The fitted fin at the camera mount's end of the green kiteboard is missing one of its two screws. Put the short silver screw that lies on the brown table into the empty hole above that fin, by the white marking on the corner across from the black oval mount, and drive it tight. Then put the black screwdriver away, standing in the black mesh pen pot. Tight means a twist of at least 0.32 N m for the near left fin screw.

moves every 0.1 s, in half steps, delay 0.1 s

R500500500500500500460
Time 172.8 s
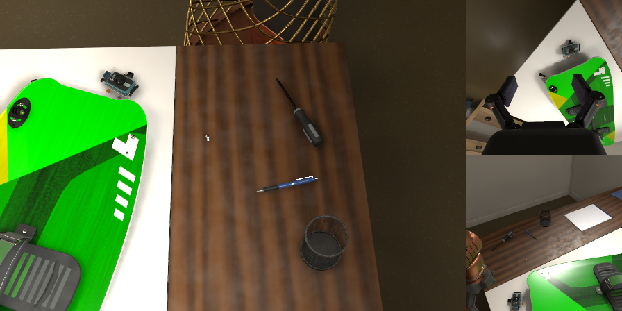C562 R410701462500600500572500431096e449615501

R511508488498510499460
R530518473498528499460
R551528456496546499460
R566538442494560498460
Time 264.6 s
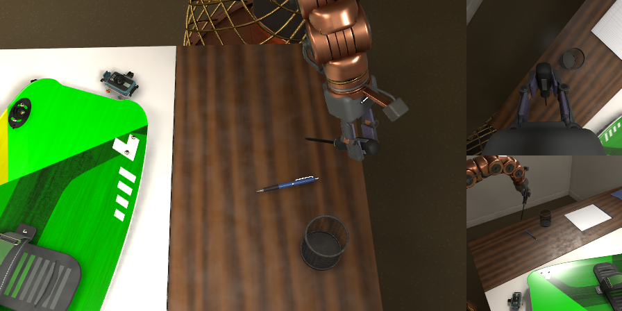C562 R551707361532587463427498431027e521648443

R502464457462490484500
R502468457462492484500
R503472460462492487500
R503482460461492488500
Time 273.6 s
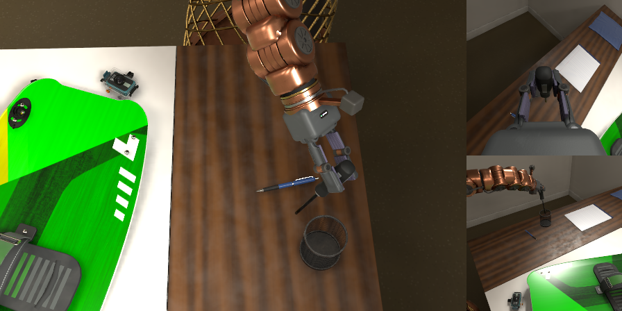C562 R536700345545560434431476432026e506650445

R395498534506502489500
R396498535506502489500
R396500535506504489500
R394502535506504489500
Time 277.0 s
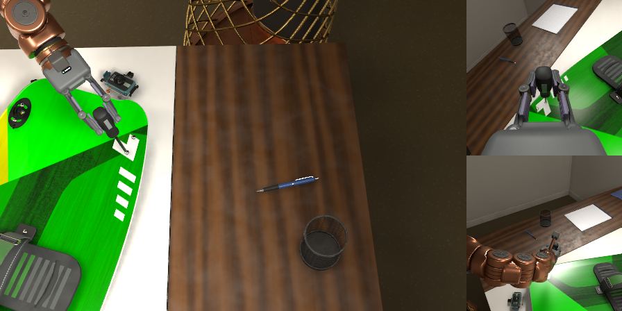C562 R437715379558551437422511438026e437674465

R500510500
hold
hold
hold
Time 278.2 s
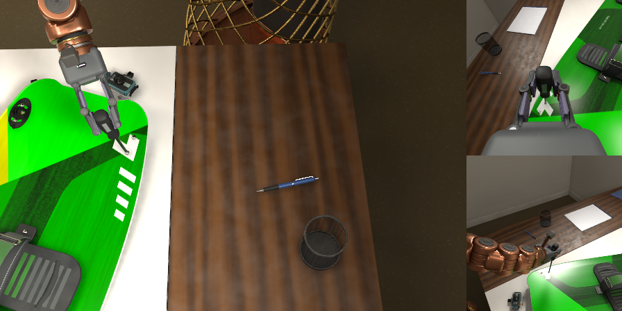C562 R437717379531553421405508468026e449663474

R498500503505534504500
R499500502505536504500
R500500500505536504500
R499496502505538504500
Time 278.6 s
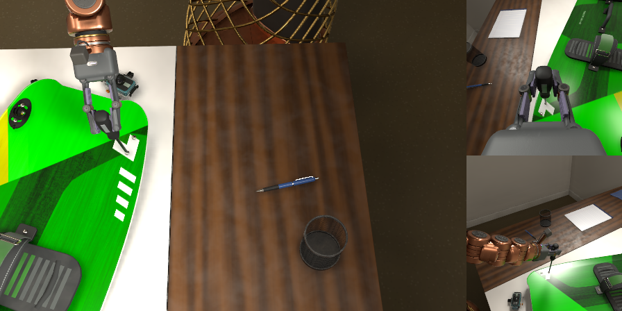C562 R437717379510555417400505491026e449656482

R498500503504538501500
R496502502504538501500
R498502503506538502500e552452454
R498506503504538501500e564462451
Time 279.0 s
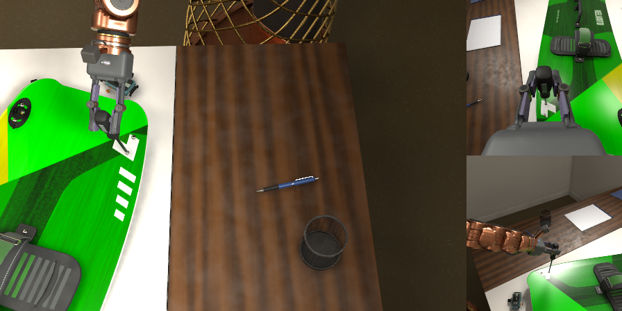C562 R437716378485555418402501519026e453647479

R496506505503542502500e583468442
R498508503504540505500
R496504505502540507500
R496504502502540507500
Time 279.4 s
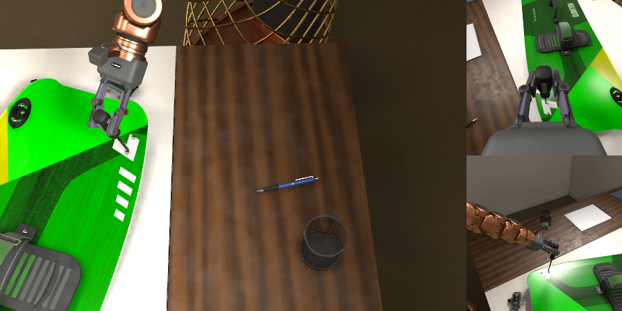C562 R436717379462557427411498545026e464641470

R498500499501540508500
R500500500501540506500
R500500500500540507500
R500498500500540507500
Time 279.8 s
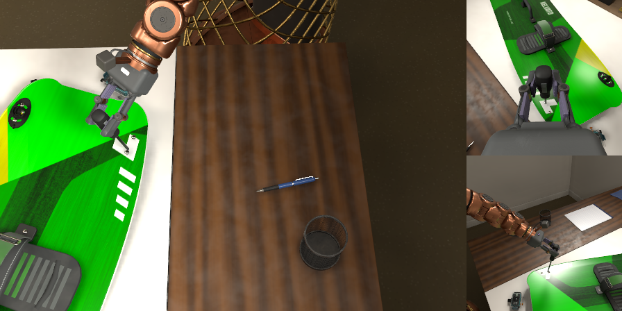C562 R435717379442556442427494568026e478642461

R503500500500540507500
R500498500500540507500
R502498501501540508500
R503492500501528506500
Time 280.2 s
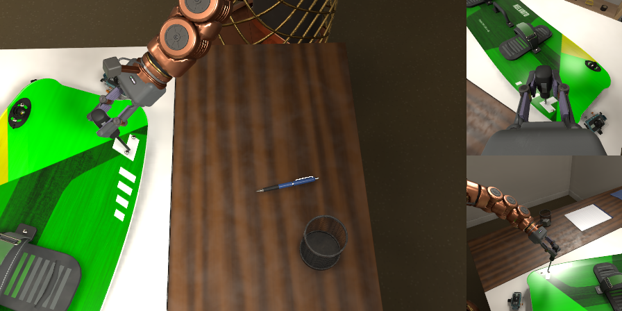C562 R435717380426554461449491585026e491648452

R504488498
R502488497
R501494498
hold
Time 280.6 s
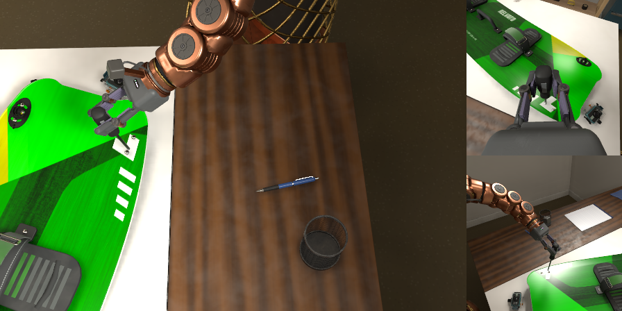C562 R435715380420553471460489591026e498651448

hold
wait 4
R497498500
hold
hold
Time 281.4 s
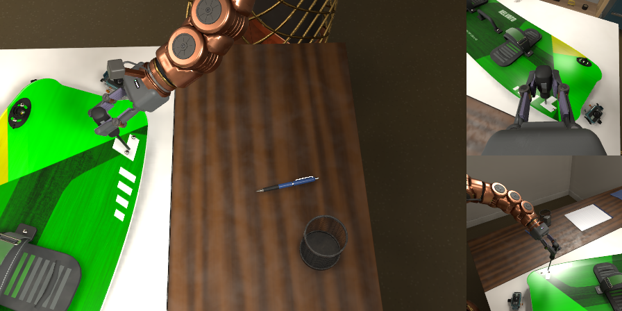C562 R435715380420553471460490591026e498651448

hold
R500498500498484499500
R500498500498468496500
R500500500499460492500
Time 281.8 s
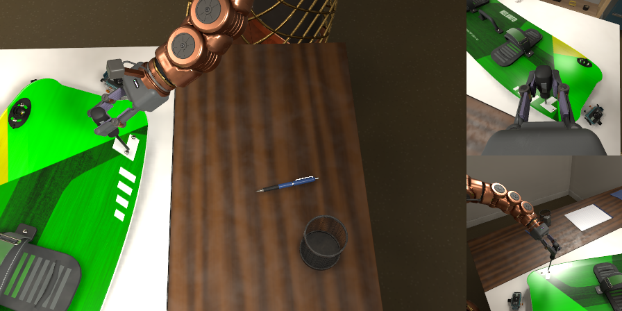C562 R435715379421552468457490590026e496650449

R501502498500458493500
R501500498499458492500
R502502501500458490500
R501500498499458492500
